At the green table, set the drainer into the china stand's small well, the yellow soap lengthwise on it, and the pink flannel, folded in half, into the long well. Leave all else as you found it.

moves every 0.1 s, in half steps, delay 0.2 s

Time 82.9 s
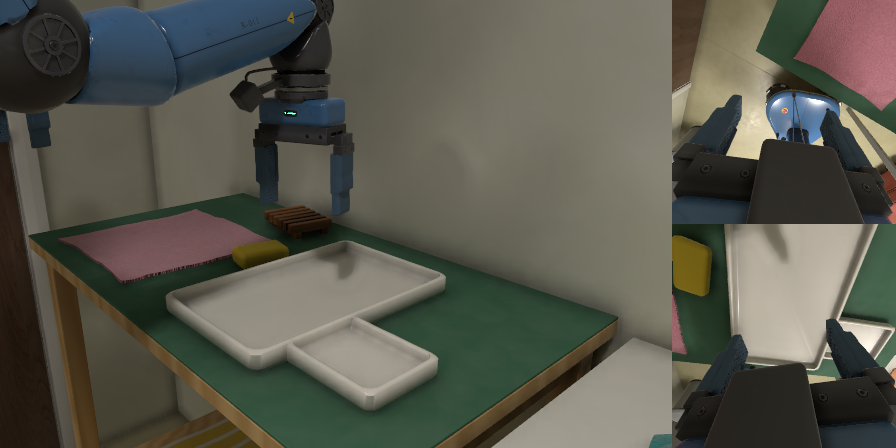C517 R490549426500600500588500452094e443500363 L374538480500600500588500453094e340503412

hold
B501500497
B505502491
B511503482
B516505472
B520506464
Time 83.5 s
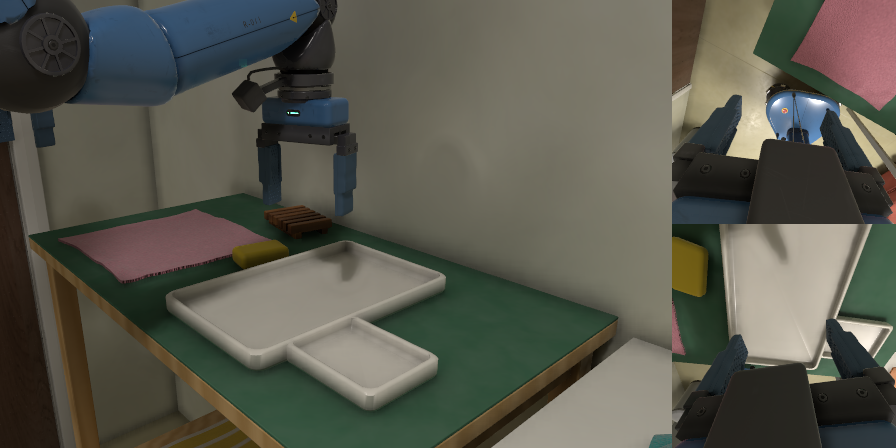C517 R494549424500600500586500449094e444500362 L380538482500600500586500449094e342503415

B524507457
B528507452
B530508447
B532509444
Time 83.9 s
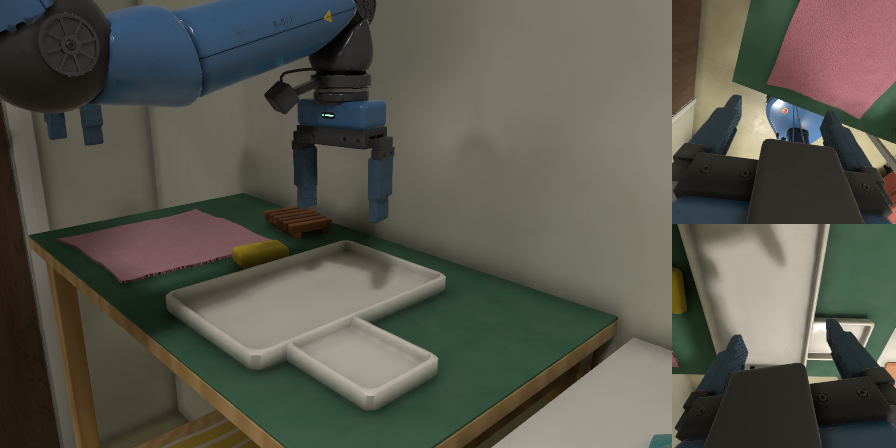C517 R508549417500600500578500438094e450500362 L403538490500600500578500438094e355503427

B532509442
R500500500 L500500500 B532508442
B532508443
B531508447
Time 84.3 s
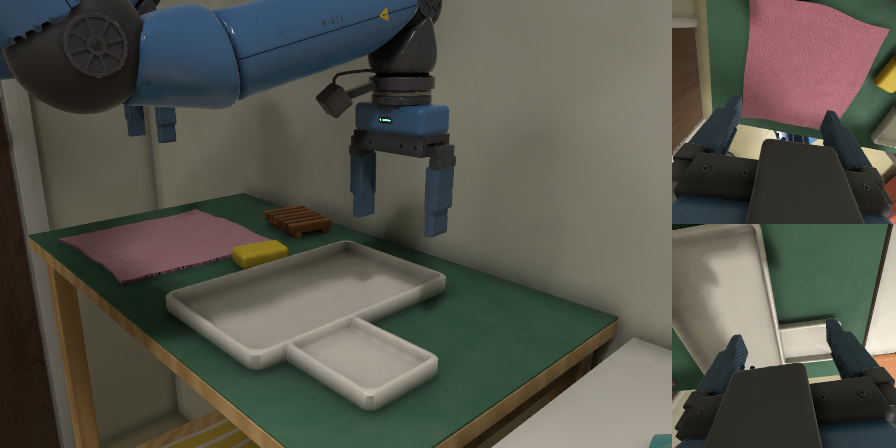C517 R524549404500600500566500424094e456500361 L434538495500600500566500425094e375503442

B527508451
B524507456
B520506463
B516504472
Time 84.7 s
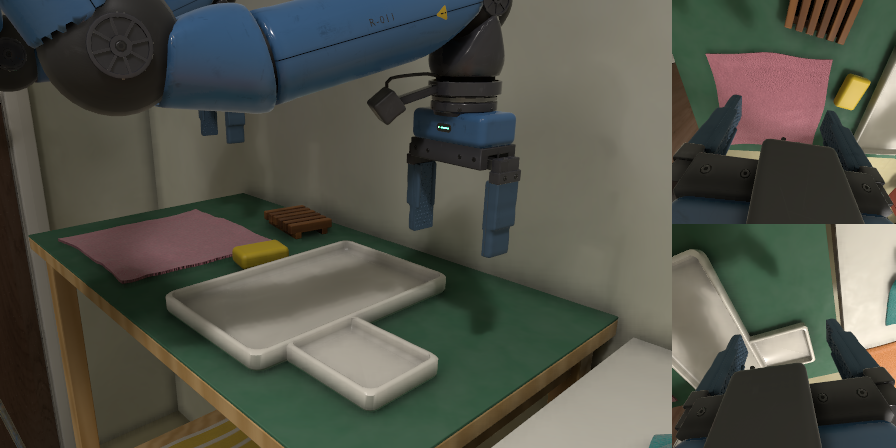C517 R534549393500600500555500416094e462500358 L458539495500600500555500417094e395503451

B511503480
B506502489
hold
hold
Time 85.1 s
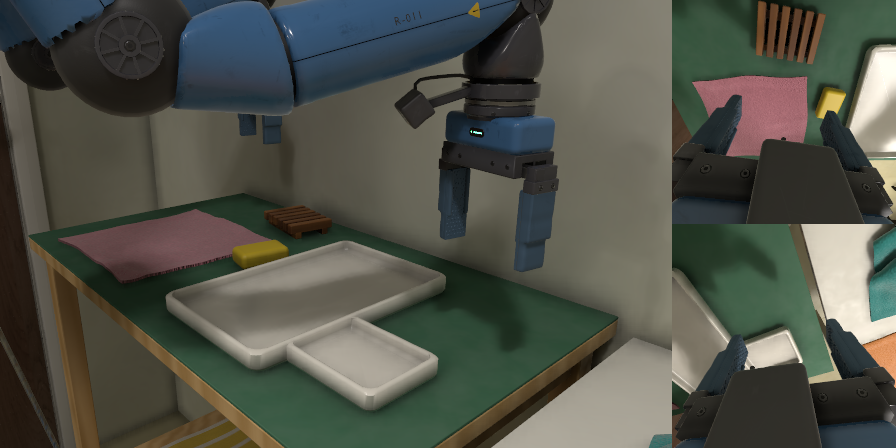C517 R539549386500600500549500413094e464500357 L469539493500600500549500413094e403503454

R487500510500500500476 L497500500500506500500
R475504526 L503506502500512500500
R459510546 L508514506500522497500
R444514565501500498500 L511518509498530496500
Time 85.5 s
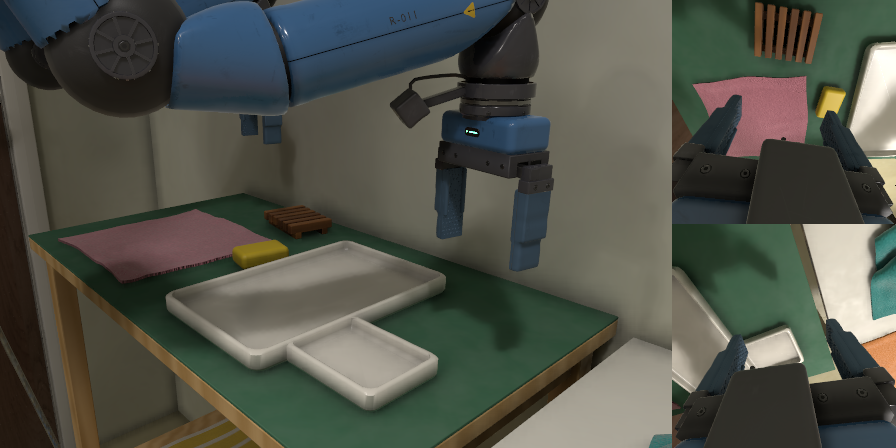C517 R536549389500600500549500413094e463501358 L468539493500600500545500411094e403503454

R434516575 L511520509498534496500
R428516579 L511522509501538496500
R428514579501498498500 L511522509501538496500
R428516579 L511520509498536496500
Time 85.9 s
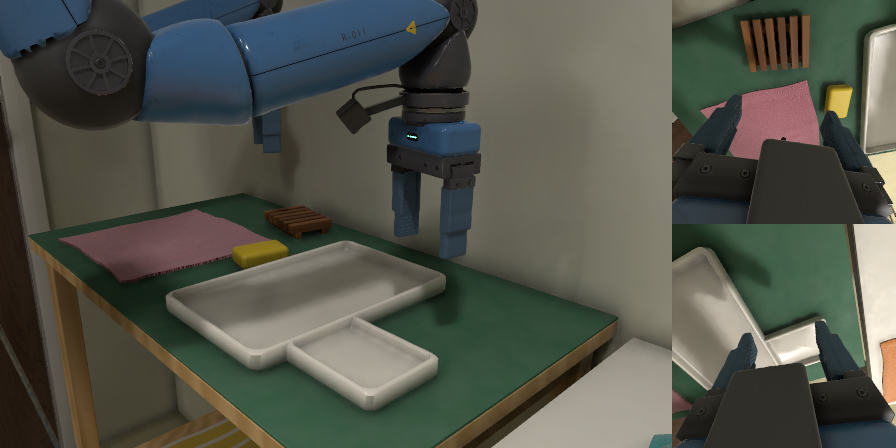C517 R520553407501600500549500413070e455503361 L471544496503600499517498401094e404503455

R430516577 L511520509498536496500
R431518578 L511522509501538496500
R431518578501500498500 L511522509501538496500
R428514579 L511522509500536497500
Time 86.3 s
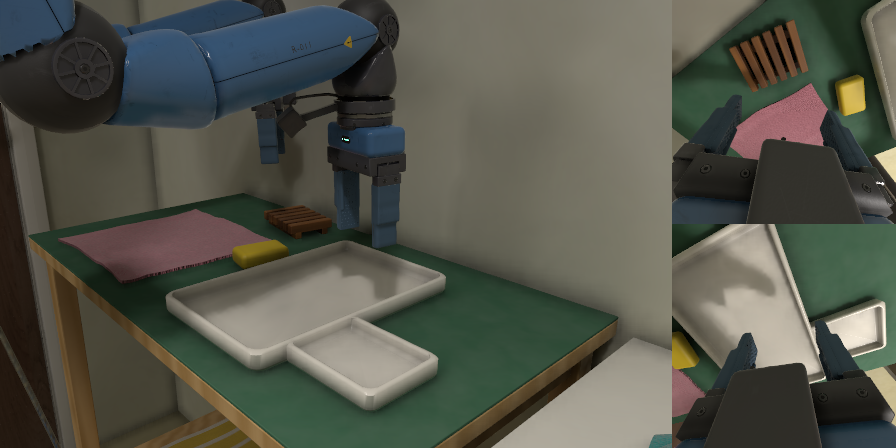C517 R506557422502600500550500413070e449504365 L474549497505600497492498400094e405502456

R428514579503500500500 L509520507498536496500
R431516578 L509520507498538496500
R431516578 L511520509501538496500
R431516578501500498500 L511522509501536496500
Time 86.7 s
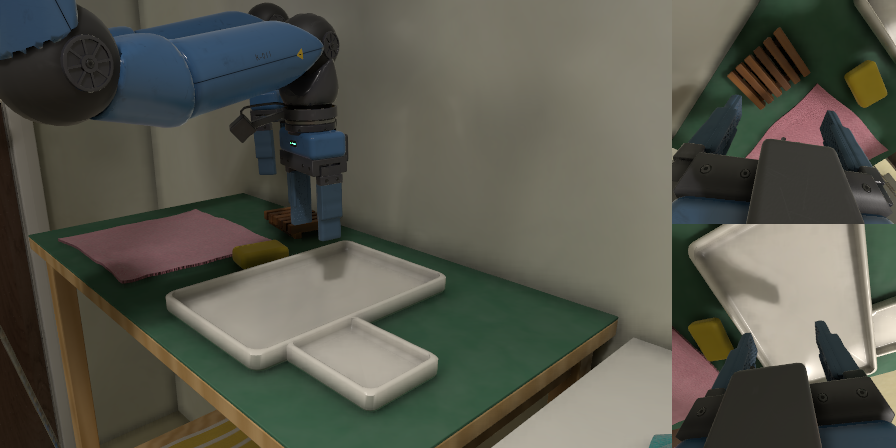C517 R490561440503600501550500413070e445503371 L476554499506600494463497407094e406501458

R432514577 L511522509498536496500
R437512570 L511520509498538496500
R454510553 L511520509500538497500
R471506531 L511522509501536496500
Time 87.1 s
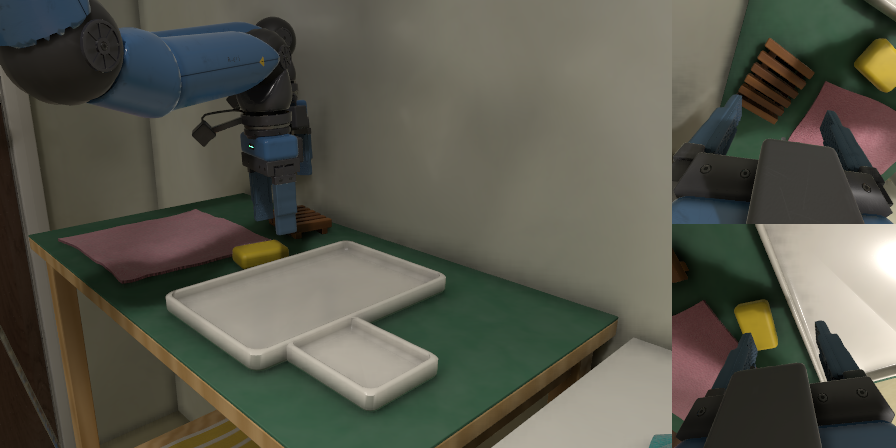C517 R475564457504600501550499413070e443499382 L479559501507599491438498422094e409499461

R486502515503498500500 L511520506501536496500
L509518505500534497500
L508512503500524497500
L503508502500514497500
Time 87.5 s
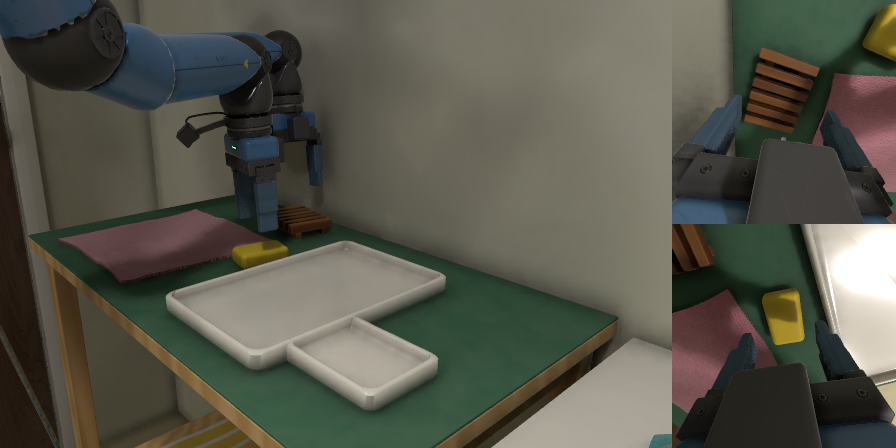C517 R471565461504600502550500414070e442498384 L481564503507599489418500443094e412497463

hold
L502500501500502500500
hold
hold
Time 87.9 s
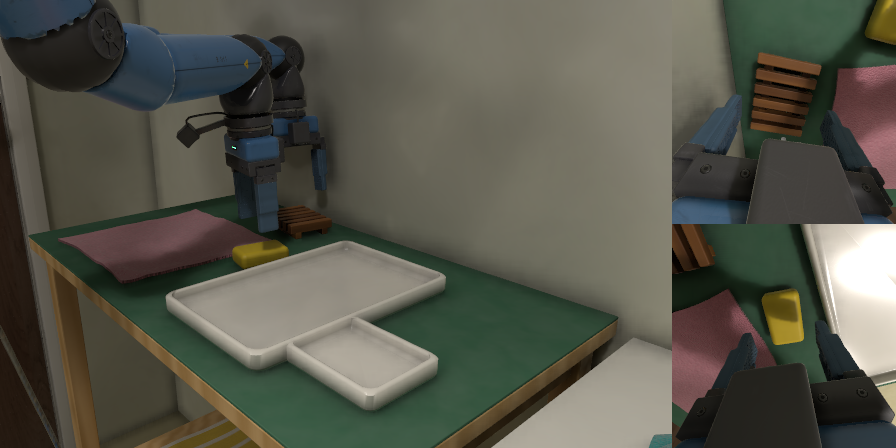C517 R471565461504600502550500414070e442498384 L482565504508599489415500447094e413496464

hold
hold
R501498498
hold
L501498498
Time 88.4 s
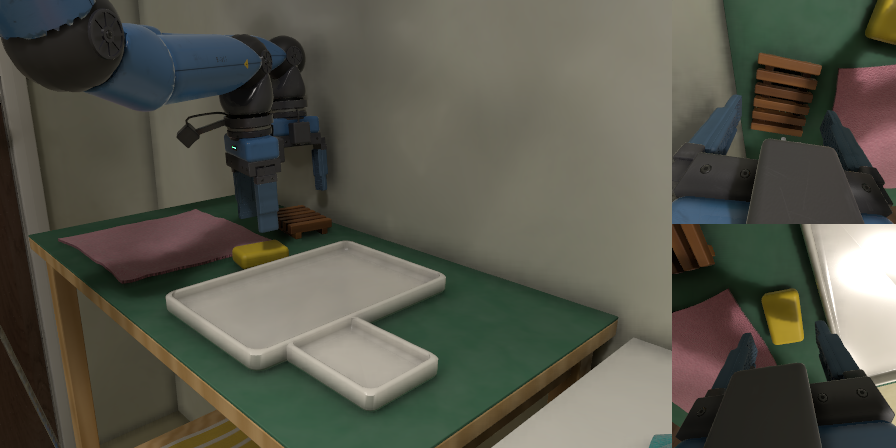C517 R471565461504600502550500414070e442498384 L482565504507599489415500447094e413496464

hold
hold
hold
R500512500 L498512499
R500528500 L498526499
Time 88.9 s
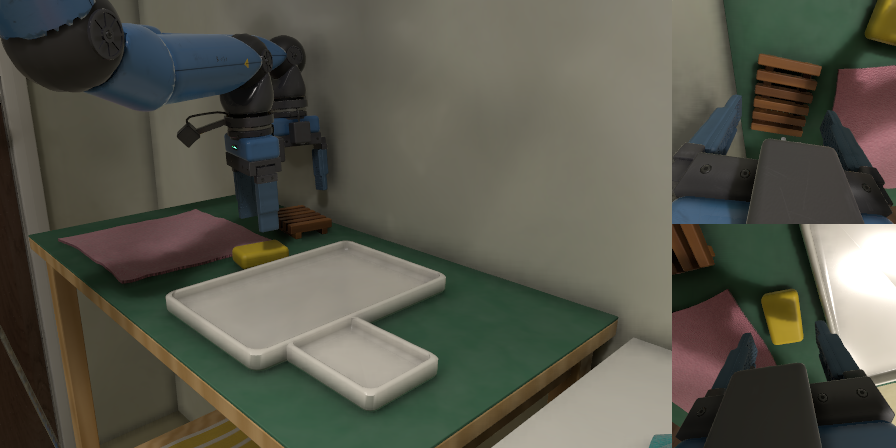C517 R471565461504600502550500414070e442498384 L482564503507599489415500447094e413496464

R502546501499500502500 L500540500
R503558500 L503548500
R503548500 L501540498
R500530500 L500522500500502500500
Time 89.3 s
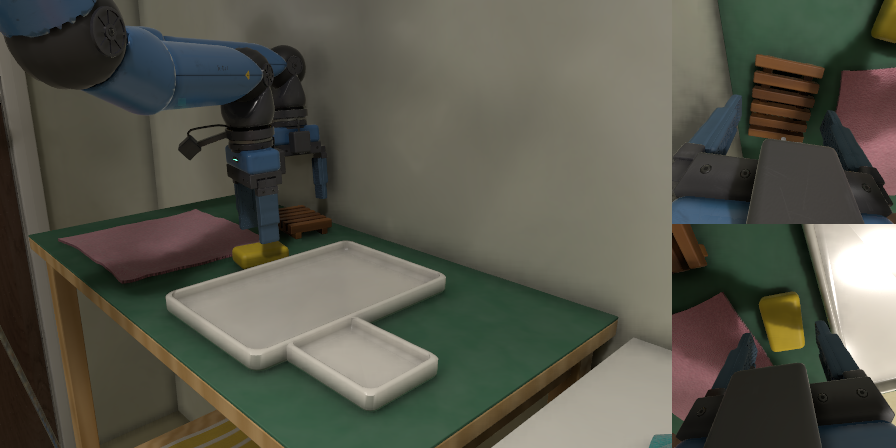C517 R471573461503600502550500414070e443497387 L482571503507599489415500447094e415494465

R500512500
hold
hold
R500498500500500500466 L498500499500500500474
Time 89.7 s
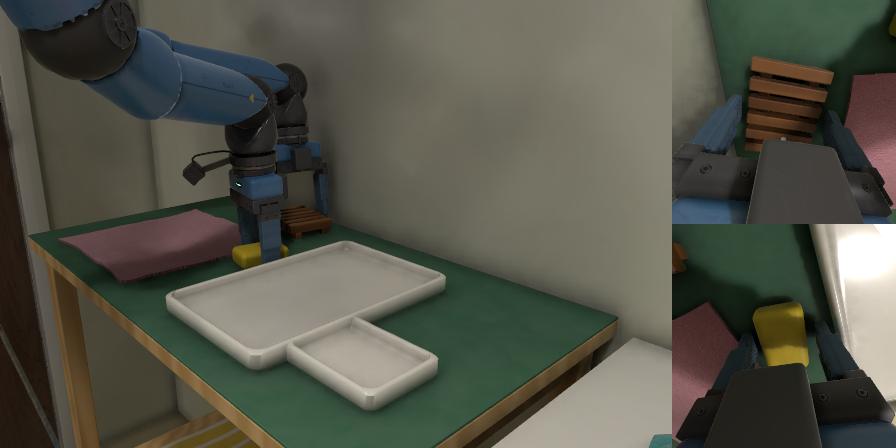C517 R471579461503600502550500414070e443496388 L482576503507599488415500448094e416494466

hold
hold
R500500500
hold
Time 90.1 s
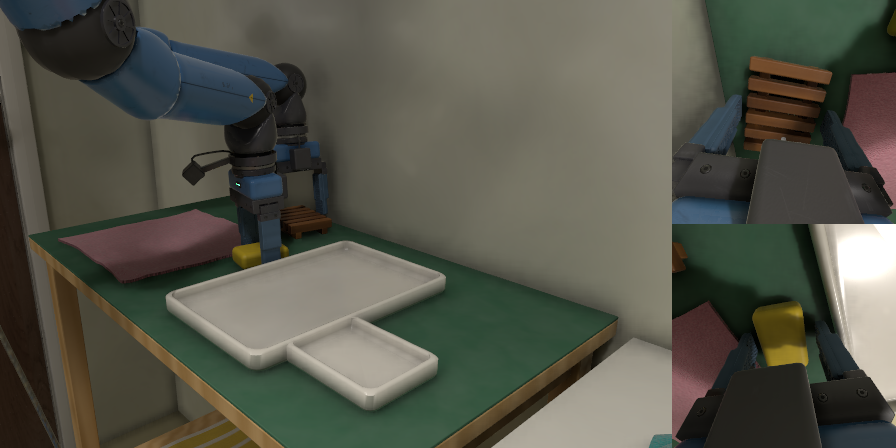C517 R471579461503600502550500414069e443496388 L482576503507599488415500448081e415494466

hold
hold
hold
hold
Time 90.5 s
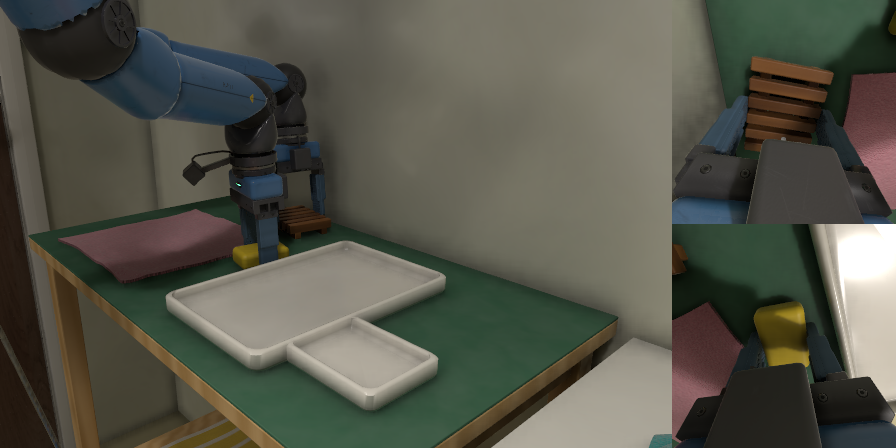C517 R471579461503600502550500414049e443496388 L482576503507599488415500448081e415494466

hold
R500490500 L500488500
R500476500 L500476500
R500458497 L501462493
R502444491500496500500 L503452480500498500500
R508448471500488500500 L509460453
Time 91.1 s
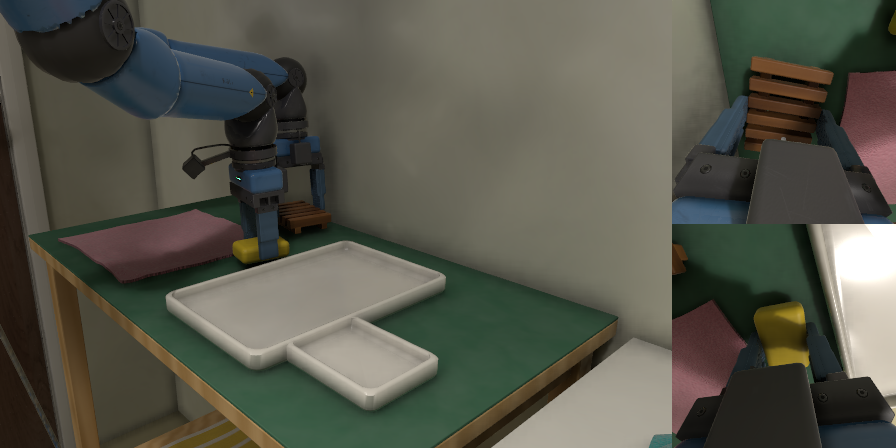C517 R471572460503600502551500414049e443497386 L482570502507599488415500448081e414495465

R516462447500480500500 L514476427500496500500
R524476424500472500500 L519490408500496500500
R529484411500466500500 L522494398500496500500
R530488407498462499500 L523496393500494500500
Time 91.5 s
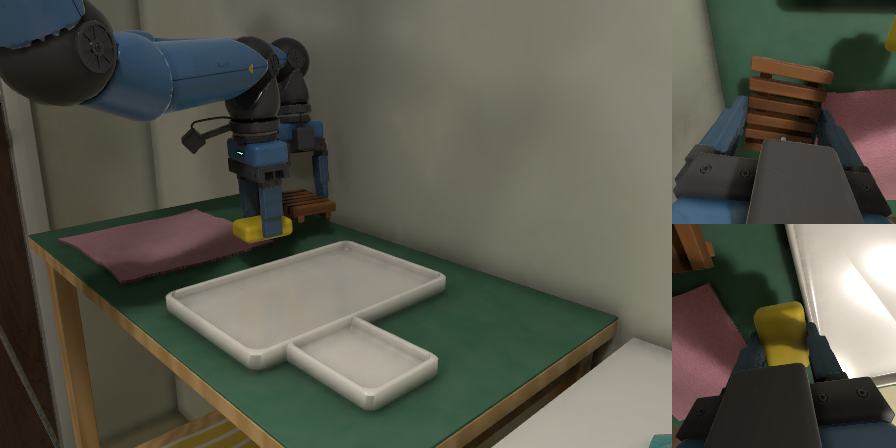C517 R475565450503600503563500422049e441502375 L485565488507599489416500446081e411499456

R529488408498462499500 L520498394499494502500
R530488409498462499500 L518498395497496500500
R531488408498462499500 L520498396498496499500
R530488407499462502500 L521498395498494499500
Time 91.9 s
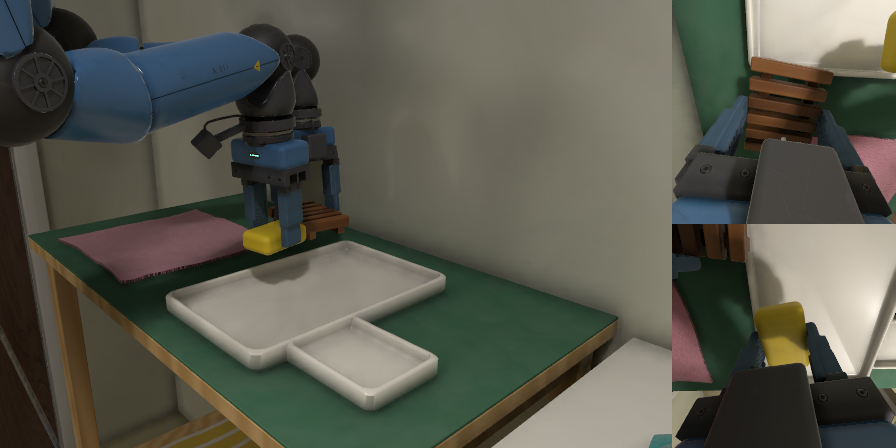C517 R482562429502600504583500444049e438507360 L490565464507599489418500442081e410502447

R530488407499462502500 L521498395500494500500
R531488408498464499500 L521498395500496500500
R529488408498464499500 L521498395498496499500
R529488408500462500500 L520498396498494499500
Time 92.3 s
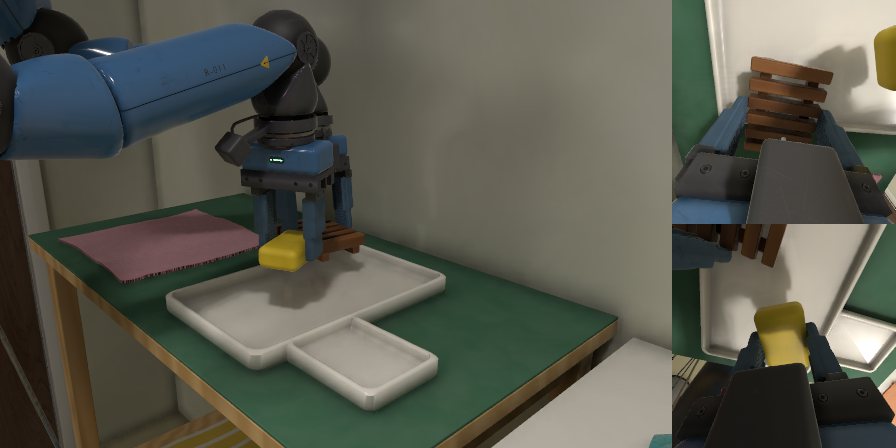C517 R490559406501600504596500473049e433509349 L496565438508599490421500439081e411502440

R531486408500462500500 L520496396
R531486408498462499500 L521496395500496500500
R531488408498462499500 L521496395500494500500
R530490407498462499500 L522498398498494499500
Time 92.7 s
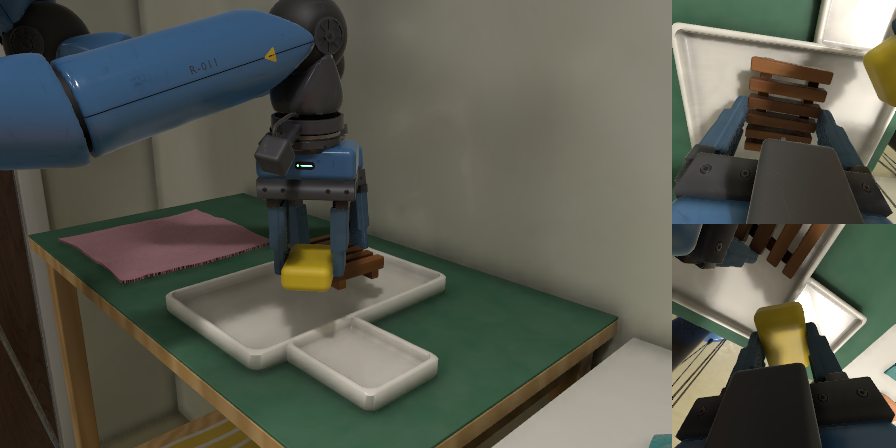C517 R496556388500600505600500499049e429510344 L500564418509599490423500436081e416499432

R531488408498462499500 L520500399498496499500
R531488408497464500500 L518502405
R531488412497466500500 L517506414500498500500
R524490430498472499500 L513510434
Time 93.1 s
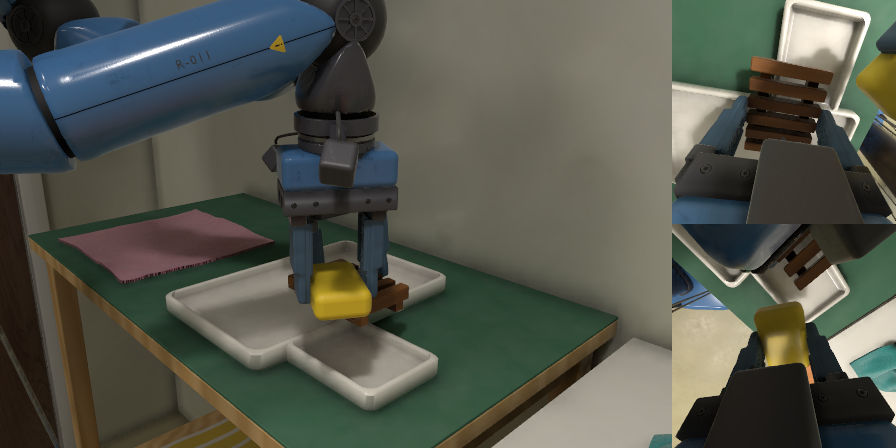C517 R503553365498600504595500530049e428510343 L505565393509599491425501433081e423494422

R517492452498480499500 L509510456498498499500
R510496475500488500500 L504506478
L501500493
hold
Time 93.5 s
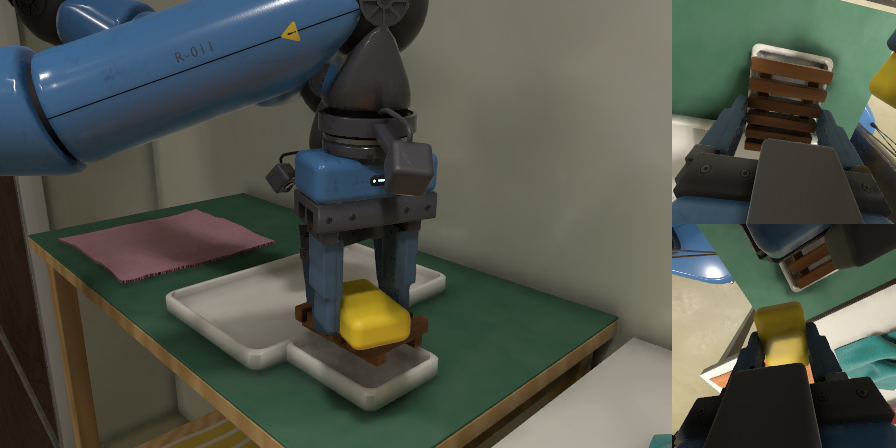C517 R507552356498600504590500543049e430510343 L507567384510599490426501432081e429488416

hold
hold
hold
L500502500
L500506503499502502500
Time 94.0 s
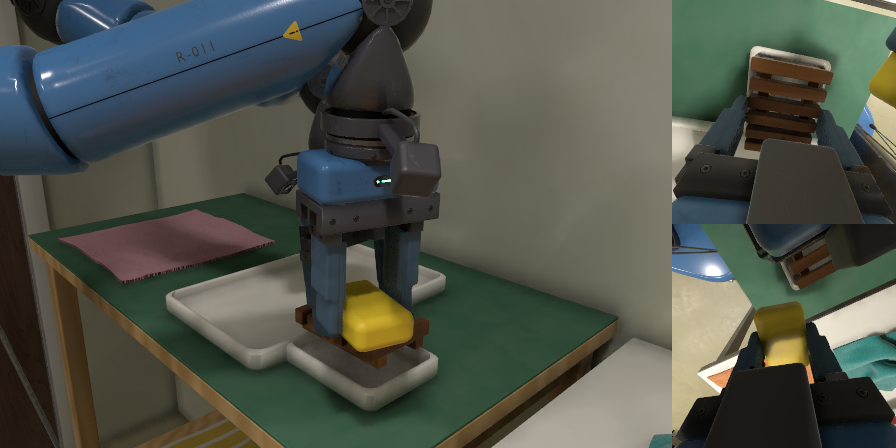C517 R507552356498600504590500543049e430510343 L507567384510599490426500432081e428488416

R500498500 L500514503
L499520502
L500522500
L501522498
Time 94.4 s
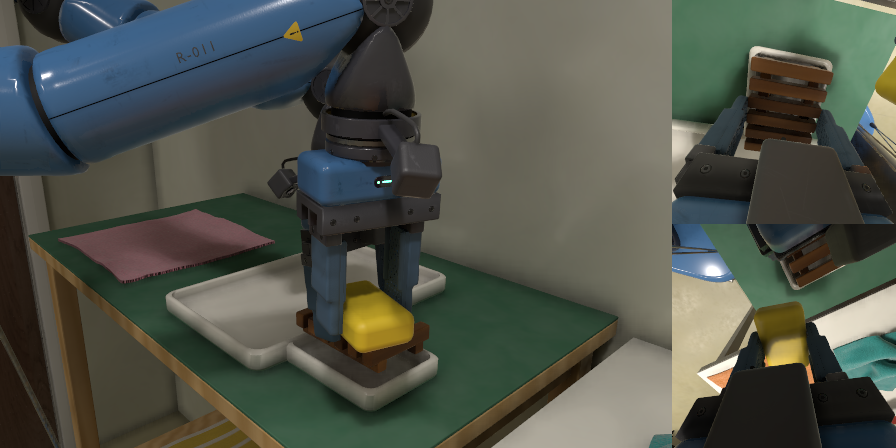C517 R507552356498600504590500543049e430510343 L507569384509599490426499433081e430487416

L500518500
L500510500
hold
hold
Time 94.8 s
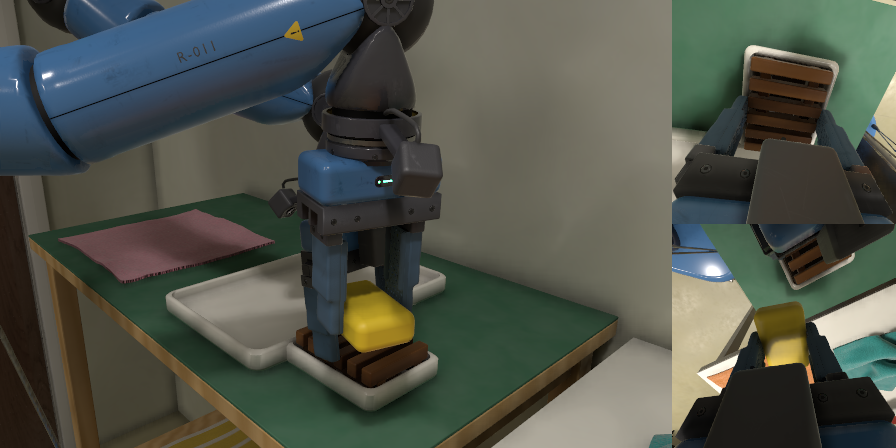C517 R507552356498600504590500543049e430510343 L507574384509599490426500433081e432485415

L499502502500500500513
hold
hold
hold
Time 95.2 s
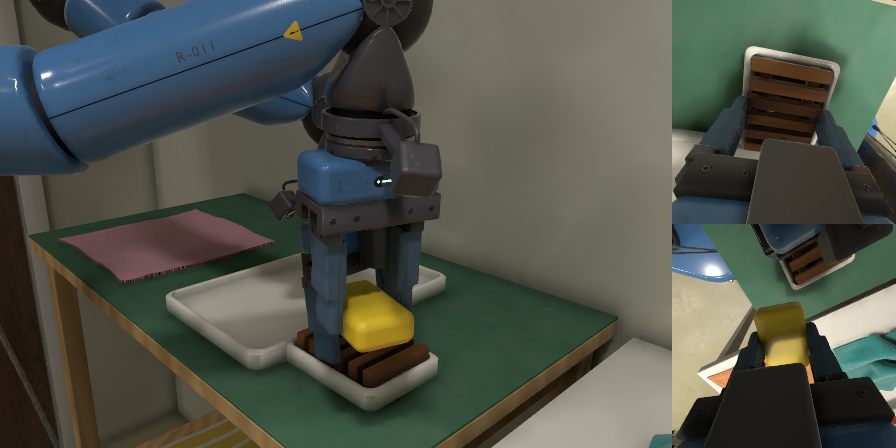C517 R507552356498600504590500543049e430510343 L507574384509599490426500433081e432485415

hold
hold
hold
L498488499
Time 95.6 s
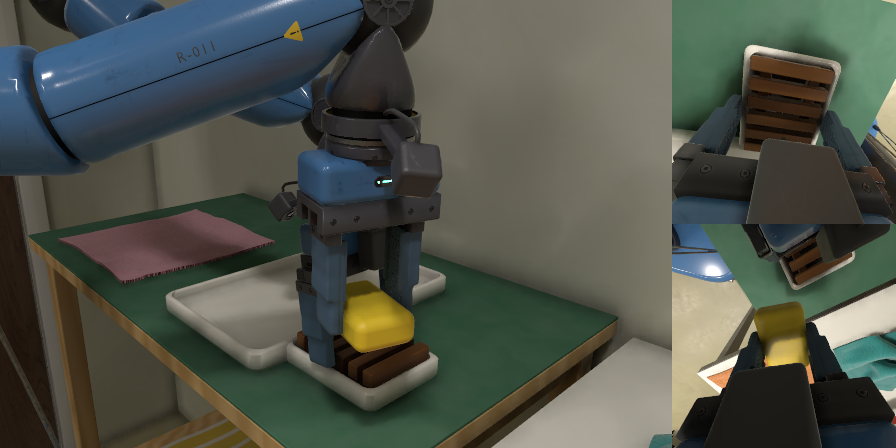C517 R507552356498600504590500543049e430510343 L507574385509599490426500433094e432485415

R499500502 L498476503
R499506514498494499500 L486466517502500501500
R499512530498488499500 L472462536502500504500
R500524556500478500500 L456468560505500507500
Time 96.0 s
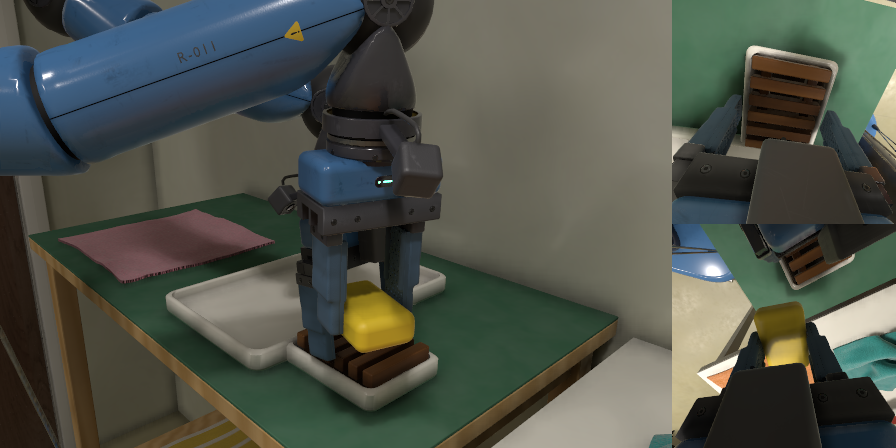C517 R507553357498600503590500544049e430510343 L506569386509599490426500433094e428489417

R502534578500470500500 L444480578508500506500
R502538585500472500500 L437486588508500506500
R502538582501476498500 L434488588507500508500
R503536568501484498500 L435490586507500508500
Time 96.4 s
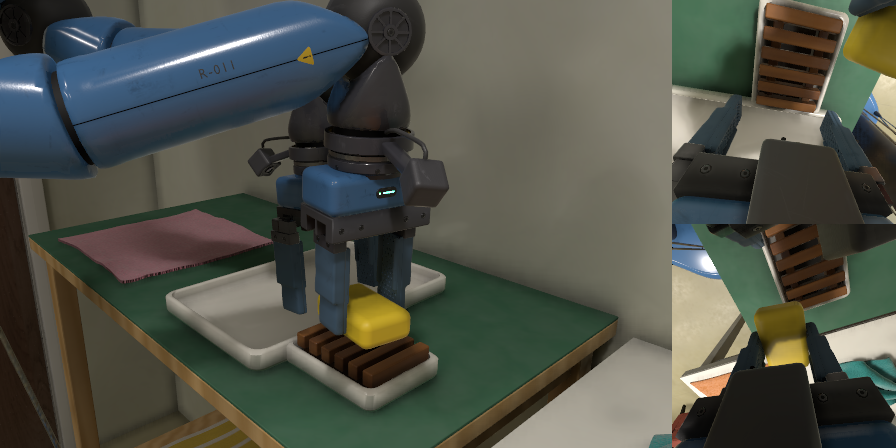C517 R507559370498600502581501559049e433509345 L496564399505600494426500433094e415499425

R502532552501492498500 L440490580508500506500
R499528530 L456492560506500505500
R500524510 L472494539505500504500
R502516501502500501500 L485498519
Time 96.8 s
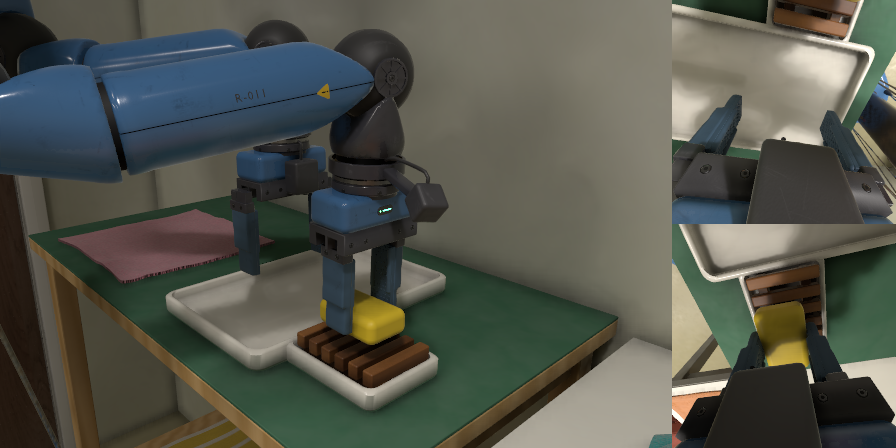C517 R507568384498600502574500567049e436509347 L482562418501600499426500433094e403505431

R500510500502500501520
L500500500
R500502500
hold
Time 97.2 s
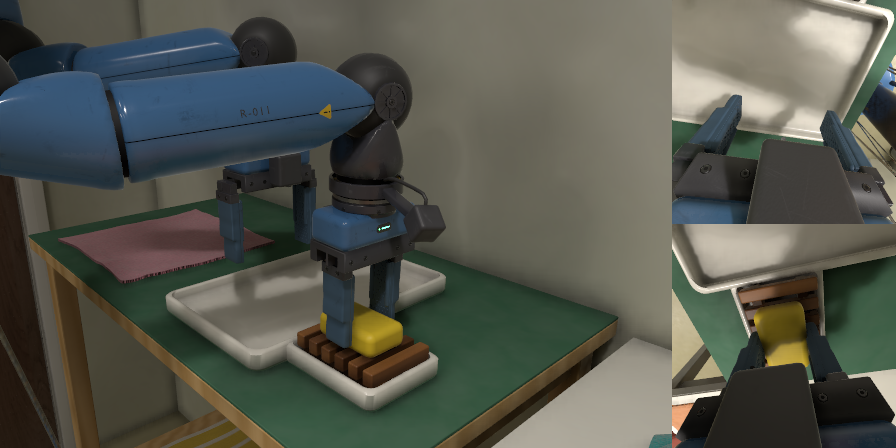C517 R507570384498600503574500567049e437509347 L480561420500600500426500433094e401505432

hold
hold
hold
hold
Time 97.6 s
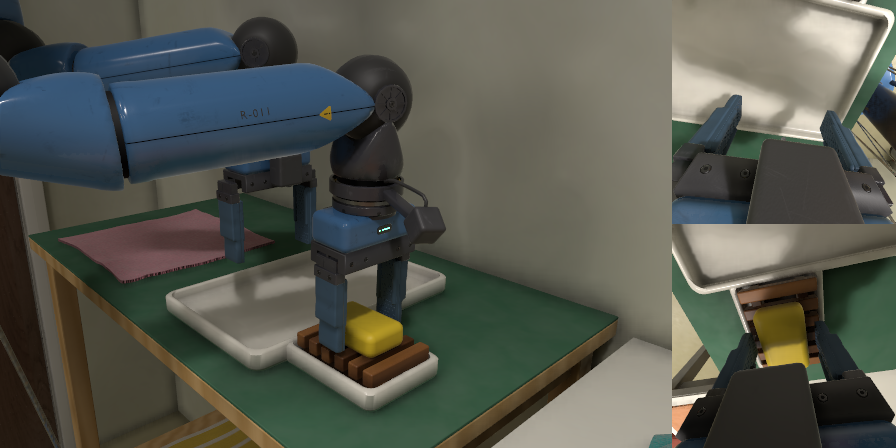C517 R507571384498600503574500567069e437509347 L480561420500600500426500433094e401505432

hold
hold
R497498500
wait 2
R500500500
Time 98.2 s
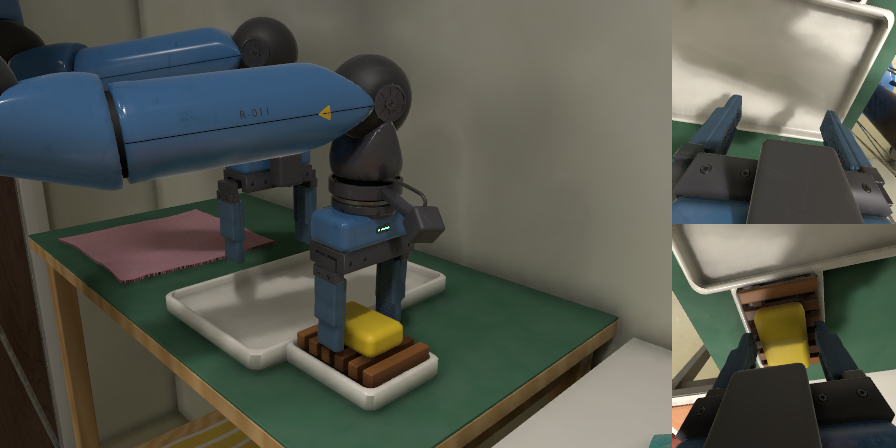C517 R507570384498600503574500567069e437509347 L480561420500600500426500433094e401505432

hold
R500498500 L499500502
R500488500 L490498513
R499476502 L479498527
R493460509 L460498548
R483452522 L441496568500500500460
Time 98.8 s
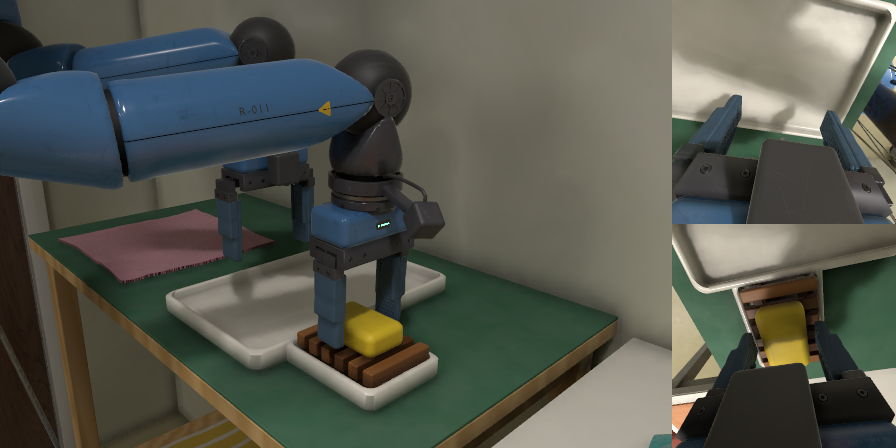C517 R507567385498600503574500567069e436509347 L477561425500600500426500433094e399506433

R466464544498500499500 L433494579500500500460
R448480566 L433496582500500500460
R440492580 L432498584
R438496583500500500471 L432498584
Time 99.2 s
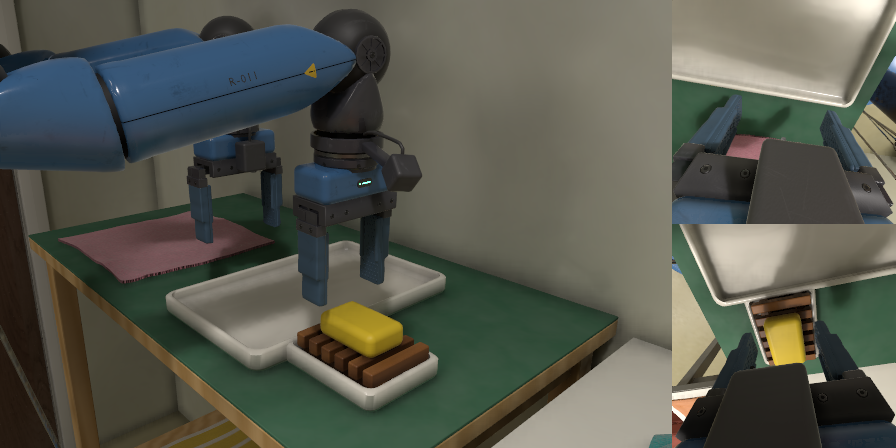C517 R498560396499600502574500567069e435509348 L462560442500600499426500433090e385509437

R436498585 L433500582502500501460
R436500585500500500500 L433504582502500501472
R438504586 L433506582
R438506586 L433508582
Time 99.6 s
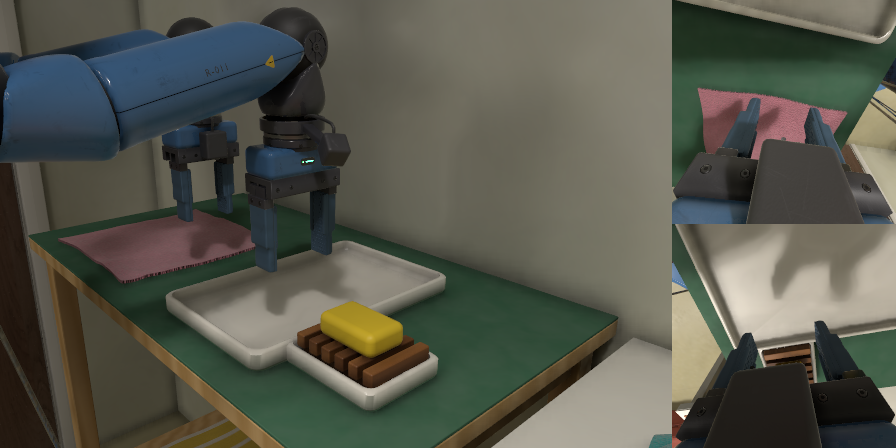C517 R484560415499600501574500567056e434509351 L447560460500600499426499433040e373510436

R436508585499500502500 L433514582
R438510586 L433516582
R438514586500500500500 L433518582
R438518586 L433520582
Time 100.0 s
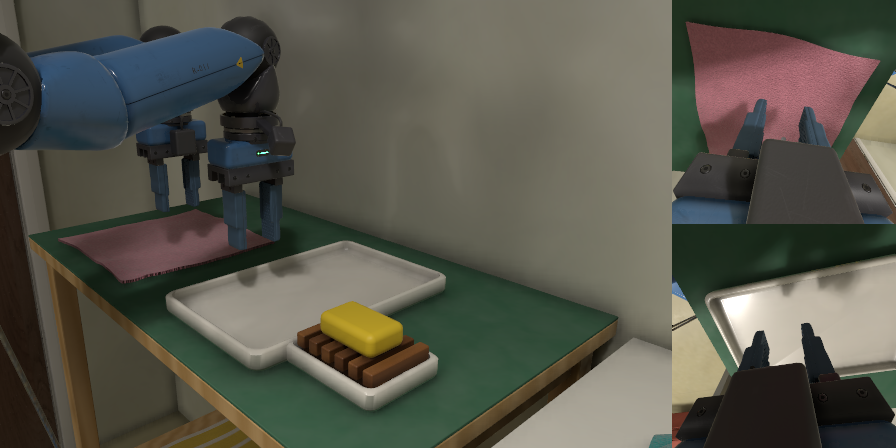C517 R469562434499600500574500567040e436508360 L432563478500600499426499433040e368509432

R438520586 L433522582
R438522583500498500500 L436520582
R438522583 L443518572
R442520581 L454514558
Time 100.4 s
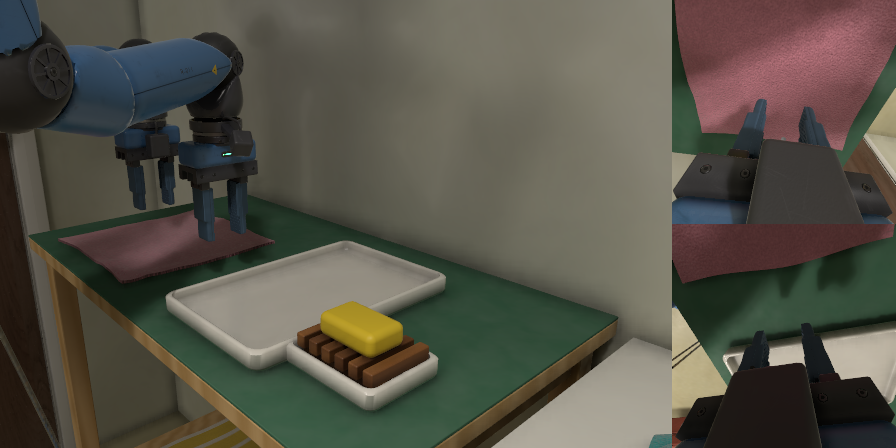C517 R457566450500600500574500567040e435504373 L419567494500600499426499433040e370510431

R452516564 L472508536
R466510544 L489504517
R483506522 L496500505
R497502508501500498500 L500498500
